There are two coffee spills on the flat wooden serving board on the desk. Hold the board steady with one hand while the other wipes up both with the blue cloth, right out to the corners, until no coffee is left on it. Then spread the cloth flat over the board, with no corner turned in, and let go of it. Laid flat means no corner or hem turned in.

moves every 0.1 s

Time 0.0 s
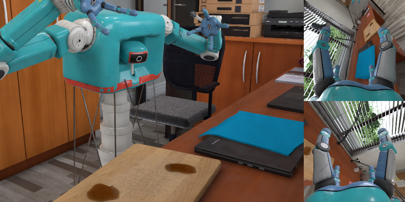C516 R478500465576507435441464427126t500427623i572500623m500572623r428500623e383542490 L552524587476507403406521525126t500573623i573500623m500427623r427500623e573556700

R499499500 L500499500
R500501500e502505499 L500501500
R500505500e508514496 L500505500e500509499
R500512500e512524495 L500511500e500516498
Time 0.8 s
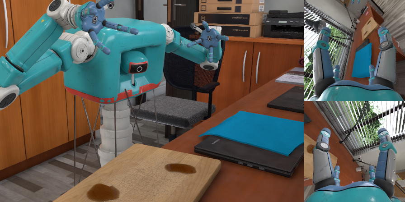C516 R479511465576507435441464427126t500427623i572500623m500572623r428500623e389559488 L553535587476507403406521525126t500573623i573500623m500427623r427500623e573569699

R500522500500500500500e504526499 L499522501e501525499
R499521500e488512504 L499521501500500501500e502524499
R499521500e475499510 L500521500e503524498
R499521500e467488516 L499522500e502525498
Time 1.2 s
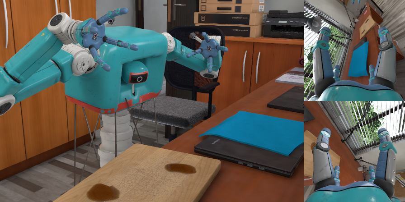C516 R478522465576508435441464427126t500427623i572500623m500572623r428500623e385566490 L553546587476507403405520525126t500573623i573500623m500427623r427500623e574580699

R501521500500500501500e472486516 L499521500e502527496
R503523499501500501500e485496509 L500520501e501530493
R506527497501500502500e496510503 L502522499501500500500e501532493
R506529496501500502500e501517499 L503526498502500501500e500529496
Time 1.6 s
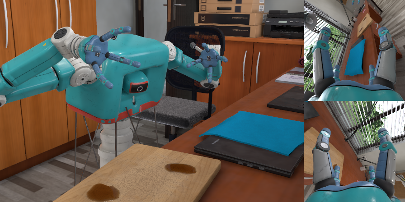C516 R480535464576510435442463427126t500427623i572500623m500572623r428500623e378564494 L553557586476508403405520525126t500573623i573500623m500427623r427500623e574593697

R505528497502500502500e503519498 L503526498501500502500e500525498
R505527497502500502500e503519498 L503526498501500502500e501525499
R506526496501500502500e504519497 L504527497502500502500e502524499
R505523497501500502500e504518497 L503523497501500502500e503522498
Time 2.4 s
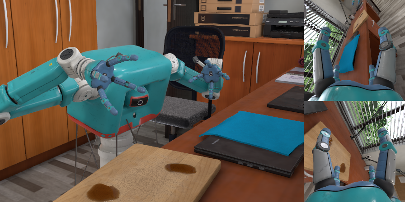C516 R483550462575515436444463426126t500427623i572500623m500572623r428500623e380576492 L556572585475510404405515526126t500573623i573500623m500427623r427500623e576608695

hold
hold
hold
R500499500
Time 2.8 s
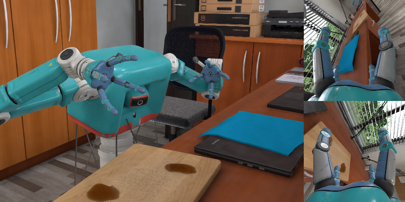C516 R483550462575515436444463426126t500427623i572500623m500572623r428500623e380576492 L556572585475510404405514526126t500573623i573500623m500427623r427500623e576608695

R501497499499499499500
R502494498497498498500
R503491497495497497500
R504488496494496497500
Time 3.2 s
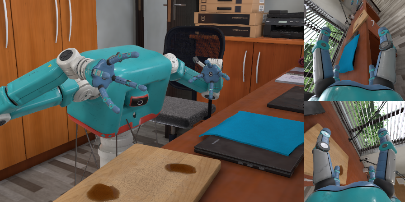C516 R485547461578510438445461426126t500427623i572500623m500572623r428500623e381577492 L556572585475510404404514526126t500573623i573500623m500427623r427500623e576608695

R505485495492496496500
R506483493489495495500
R506481492487495495500
R505477491484495494500
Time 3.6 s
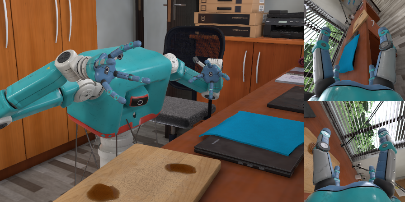C516 R488539458582494443448453429126t500427623i572500623m500572623r428500623e382579491 L556572585475510404404514526126t500573623i573500623m500427623r427500623e576608695

R505475491481495494500
R503474490478496494500
R501472489474498494500
R499470488469500495500e511514493
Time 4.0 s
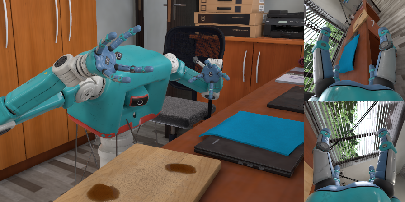C516 R489529454583471452446438443126t500427623i572500623m500572623r428500623e385582489 L556572585475510404404514526126t500573623i573500623m500427623r427500623e576608695

R497469487464503497500e515512491
R496469485458509499500e515509490
R495472484453514502500e517507489
R496478483450519506500
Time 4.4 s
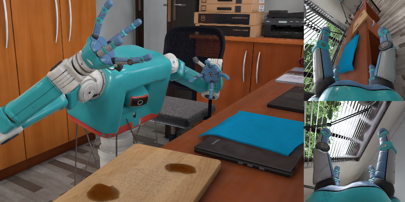C516 R488515447577443472442419505126t500427623i572500623m500572623r428500623e391586485 L556572585475510404404514526126t500573623i573500623m500427623r427500623e576608695

R498483482450523508500
R501489480451525510500
R504495478452527513500
R507501475453528516500e519498489
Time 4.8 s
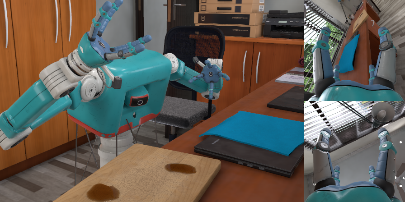C516 R489511438579440487470444577126t500427623i572500623m500572623r428500623e399586480 L556572585475510404404514526126t500573623i573500623m500427623r427500623e576608695

R509508473454528518500e520498489
R511515468456528521500e519496490
R511520465458526524500e518494491
R509525462460524527500e518492491
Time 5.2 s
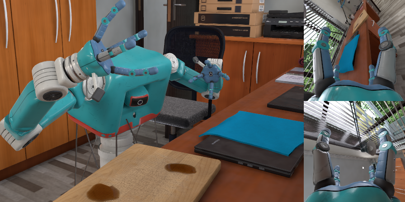C516 R494518426589456489511496599126t500427623i572500623m500572623r428500623e408584475 L556572585475510404404514526126t500573623i573500623m500427623r427500623e576608695

R506531459463522529500e516491492
R502535458466520530500e514490493
R498537458470517532500e514488493
R493539458474515533500e513488494
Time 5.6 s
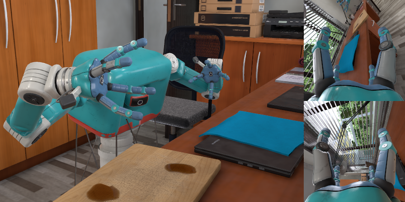C516 R496536405596493474525560576126t500427623i572500623m500572623r428500623e415580472 L556572585475510404404514526126t500573623i573500623m500427623r427500623e576608695

R487540460477512534500e513489495
R482539464481509533500e512489496
R479538469485507532500e510489496
R476536474488505531500e509490497
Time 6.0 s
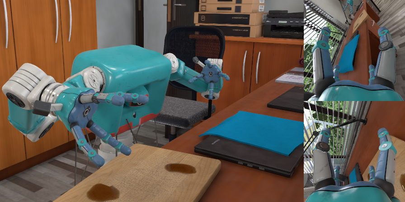C516 R490552391589524461501583556126t500427623i572500623m500572623r428500623e421575470 L556572585475510404404514526126t500573623i573500623m500427623r427500623e576608695

R474534478491503530500e509490498
R472530483493502527500e507490497
R473526488496501524500e506492498
R475523491498500521500e506491497
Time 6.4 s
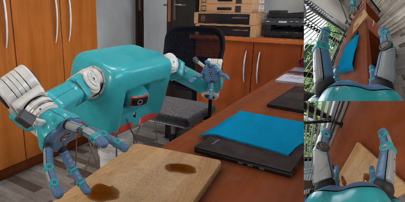C516 R477568382570555454465582546126t500427623i572500623m500572623r428500623e424572469 L556572585475510404404514526126t500573623i573500623m500427623r427500623e576608695

R477520494499499518500e505494498
R479515497500499515500e504494498
R483512498501499512500e505495499
R488507499501499509500
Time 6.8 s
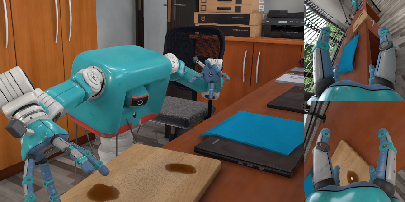C516 R469575380559567455449574545126t500427623i572500623m500572623r428500623e426569469 L556572585475510404404514526126t500573623i573500623m500427623r427500623e576608695

R492505500500500506500
R496501500500500503500
hold
hold
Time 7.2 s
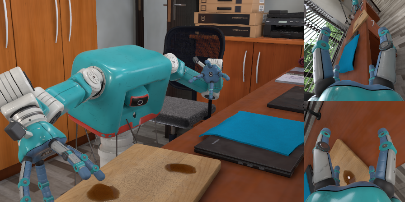C516 R467576380555571456445571545126t500427623i572500623m500572623r428500623e427568469 L556572585475510404404514526126t500573623i573500623m500427623r427500623e576608695

R499499501
hold
R500502501
R501510502
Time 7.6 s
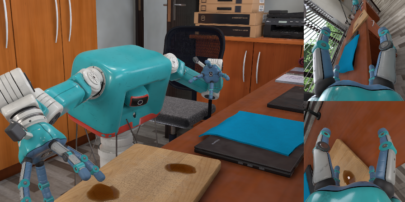C516 R467578380555571455445571545126t500427623i572500623m500572623r428500623e426569469 L556572585475510404404514526126t500573623i573500623m500427623r427500623e576608695

R501516503
R503516505
R504510507
R503505507
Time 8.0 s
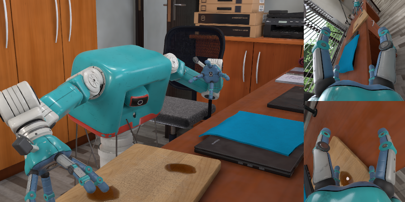C516 R468584382555571455445571545126t500427623i572500623m500572623r428500623e422575470 L556572585475510404404514526126t500573623i573500623m500427623r427500623e576608695

R502501508
R500499509
R499499511
R498499513m500503499
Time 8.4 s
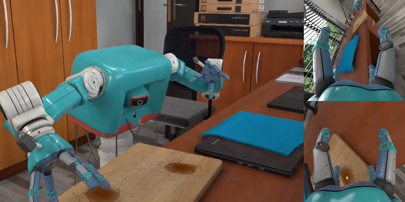C516 R468584385555571455445571544126t500427623i572500623m500570624r428500623e418578471 L556572585475510404405514526126t500573623i573500623m500427623r427500623e576608695

R497499513e491511504
R497499513m500505498
R498499513
R498499513m500506497
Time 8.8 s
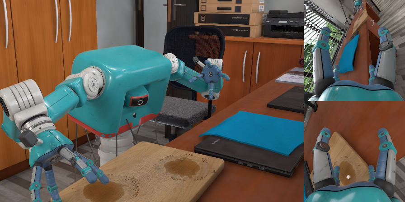C516 R467584391555570455445571544126t500427623i572500623m500570624r428500623e414582473 L556572585475510404404514526126t500573623i573500623m500427623r427500623e576608695

R498499512m500506497
R498499510m500506497
R499499507m500506497
hold
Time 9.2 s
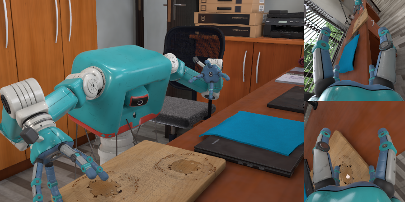C516 R466584394555570455445571544126t500427623i572500623m500572623r428500623e411584474 L556572585475510404405514526126t500573623i573500623m500427623r427500623e576608695

Rm500506498
Rm500506498
hold
hold
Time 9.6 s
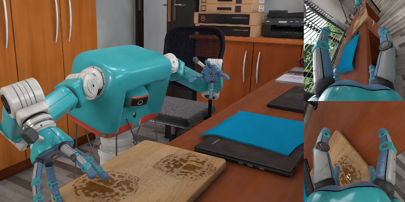C516 R466584394555571455445571544126t500427623i572500623m500573623r428500623e411584474 L556572585475510404404514526126t500573623i573500623m500427623r427500623e576608695

R499499503
R499499504
R499499505
R500499505
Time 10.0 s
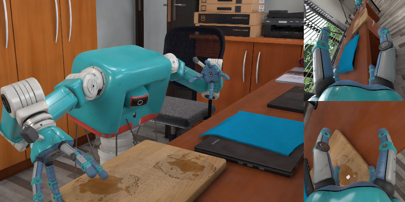C516 R466584395555570455445571544126t500427623i572500623m500573623r428500623e410584474 L556572585475510404404514526126t500573623i573500623m500427623r427500623e576608695

R500499505
R499499504
hold
R500499502m500504498
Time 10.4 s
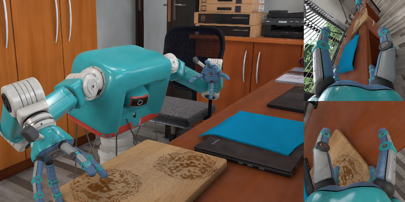C516 R466584396555570455445571544126t500427623i572500623m500574623r428500623e410585475 L556572585475510404404514526126t500573623i573500623m500427623r427500623e576608695

hold
Rm500503498
hold
R500497501t500508500i493500500m500493500r507500500
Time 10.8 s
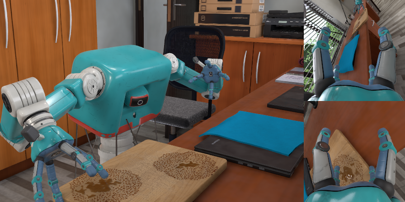C516 R466584396555571455445571544126t500428623i572500623m500573623r428500623e410585475 L556572585475510404404514526126t500573623i573500623m500427623r427500623e576608695

R499491500500500501500t500512500i488500500m500488500r512500500
R500481499500499501500t500511500i489500500m500487501r511500500
R501469498499497502500t500509499i490500499m500488500r510500499
R506465504498496503500t500506500i491500500m500490500r509500500
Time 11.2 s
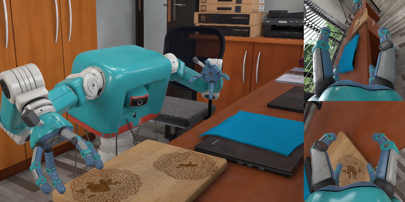C516 R467575395555571456442570541103t500442623i558500623m500558623r442500623e411579473 L556572585475510404404514526126t500573623i573500623m500427623r427500623e576608695

R518469519498495504500t500505500i496500500m500496500r504500500
R529478532498494504500t500503500i499500500m500500499r501500500e503493498
R533487538498494504500t500504501i486500500m500486500r514500500e503502499
R534493540498494504500t500498500i498500500m500498500r502500500e503503499
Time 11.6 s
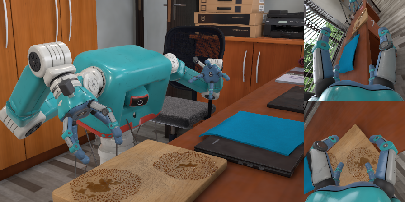C516 R479568409553573458434567534090t500446624i550500624m500550623r450500624e413575472 L556572585475510404404514526126t500573623i573500623m500427623r427500623e576608695

R534495541498494504500t500502500i494500500m500493500r506500500e503500499
R534495541498494504500i504500500m500504500r496500500e505496498
R534495541498494504500e508493497
R535496540498494505500e511491496
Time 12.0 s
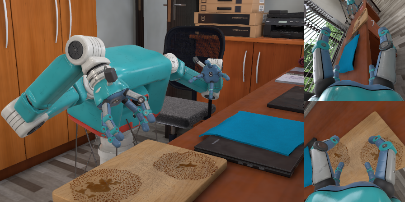C516 R493566428552576460427563525090t500448623i551500624m500551623r449500624e415573472 L556572585475510404404514526126t500573623i573500623m500427623r427500623e576608695

R534496540498494504500e515490495
R534497541498494504500e516492495
R535498541498493504500e523491494
R535500541498493504500e527493494
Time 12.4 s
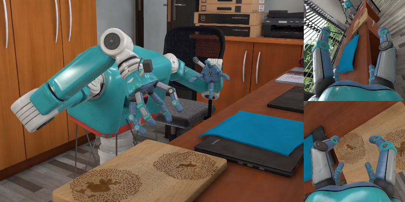C516 R506566443550577462422560517091t500448623i552500624m500552623r448500624e423569469 L556572585475510404404514526126t500573623i573500623m500427623r427500623e576608695

R535501540498494504500e532497494
R534501540498494504500e539498495
R535501541498494504500e537495496
R535501541498494504500e537486499
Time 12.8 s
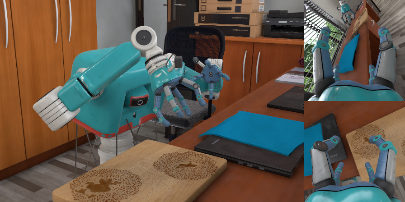C516 R523567463548580463416554507091t500448623i552500624m500552623r448500624e438567467 L556573585475510404404514526126t500573623i573500623m500427623r427500623e576608695

R535501540498494504500e538486501
R535500540498494504500e538485503
R535502541498494504500e540483506
R535501541498494504500e539483508
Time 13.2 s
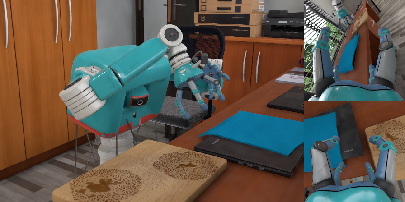C516 R538569481546581465413549498091t500448623i552500624m500552623r448500624e455560469 L556572585475510404404514526126t500573623i573500623m500427623r427500623e576608695

R534501541498493504500e541482512
R535504539498493504500e543487515
R537508536498494504500
R535515527498494504500
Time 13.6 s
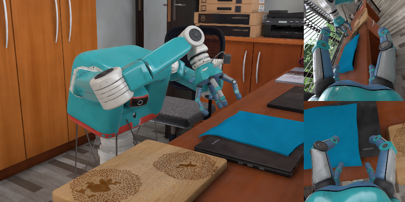C516 R554572497544583466410542488091t500448623i552500624m500552623r448500624e473555476 L556572585475510404404514526126t500573623i573500623m500427623r427500623e576608695

R528522511498495503500
R519524499498496502500
R511519495499497502500
R505509496
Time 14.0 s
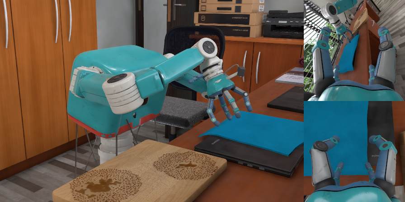C516 R561581498542584467409538482091t500448623i552500624m500552623r448500624e481559479 L556572585475510404404514526126t500573623i573500623m500427623r427500623e576608695

R501502498
R500500500
hold
hold
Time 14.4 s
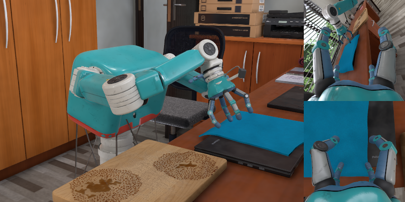C516 R562582497542584467409538482091t500448623i552500624m500552623r448500624e481559479 L556572585475510404404514526126t500573623i573500623m500427623r427500623e576608695

hold
hold
R498496501
hold
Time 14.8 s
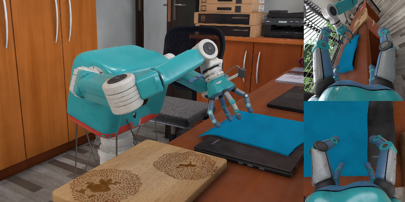C516 R561581498542584467410539482091t500448623i552500624m500552623r448500624e481559479 L556572585475510404404514526126t500573623i573500623m500427623r427500623e576608695

hold
hold
R500499500
R500505502499499500500
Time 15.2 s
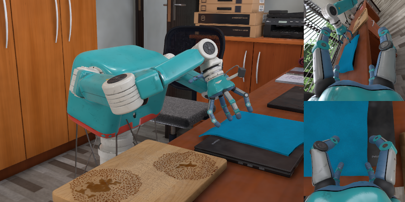C516 R562581498543584467410539482091t500448623i552500624m500552623r448500624e481559479 L556572585475510404404514526126t500573623i573500623m500427623r427500623e576608695

R500513503
R500514504
R500511503
R500507502
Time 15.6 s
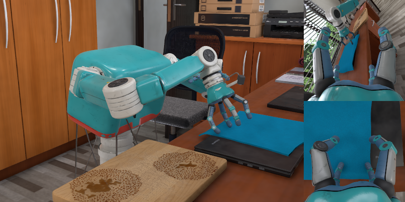C516 R562587499543584466410538481091t500448623i552500624m500552623r448500624e481562478 L556572585475510404404514526126t500573623i573500623m500427623r427500623e576608695

R500504501
hold
R499502500m500501500r498500500
hold
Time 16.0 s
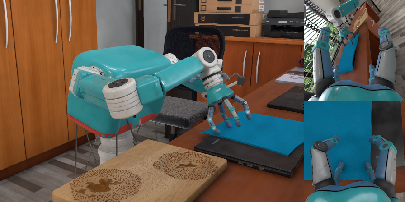C516 R562587499543584467410539481090t500448623i552500624m500552623r449500623e481562478 L556572585475510404404514526126t500573623i573500623m500427623r427500623e576608695

hold
Rm500502500r497500500
Rt500501500m500501500r499500500
R499502501499500500500t500503500i497500500m500496500r504500500
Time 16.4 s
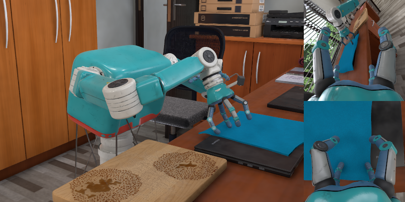C516 R562587499543584467410539481090t500448623i552500624m500551623r449500623e481562478 L556572585475510404404514526126t500573623i573500623m500427623r427500623e576608695

R499503501t500511499i485500499m500484499r516500499
R499503501t500504500i496500500m500496500r503500500
R498502501t500505499i492500499m500491499r508500499
R498500502t500501500i501500500m500502500r497500500
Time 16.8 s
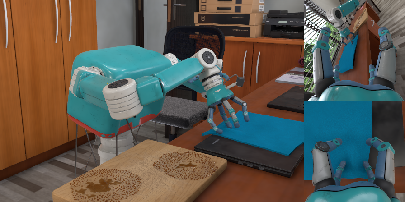C516 R561588499543584466410538481074t500455623i544500623m500542623r458500623e481563478 L556572585475510404404514526126t500573623i573500623m500427623r427500623e576608695

R497501502t500501500i499500500m500500501r500500501
R497502501t500502500i497500499m500497500r503500500
R497502501t500507500i488500499m500489499r511500499
R498502501t500502500i498500500m500498500r502500500
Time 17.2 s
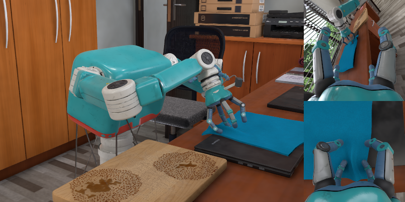C516 R561589500543584466410538481062t500460623i537500623m500535622r465500622e480563478 L556572585475510404405514526126t500573623i573500623m500427623r427500623e576608695

R498502501t500513498i483500497m500483497r517500497
R498501502t500504500i500500501m500502501r498500501
R498501502t500508499i489500498m500491498r510500498
R498500501t500513496i481500494m500482494r518500494
